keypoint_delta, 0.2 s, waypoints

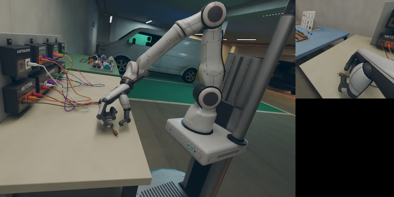R -68 334 564, 29 85 -44, -84 0 -54, 10, tips 25 44 155, 25 89 157, 9 62 105, -14 57 94, -31 55 84. Base. Camera 1210, 6 31 95, 98 -18 0

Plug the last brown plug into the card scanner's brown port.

R501517493495500497503500502t500500500i500500500m500501500r500500500l501500500 B500500500
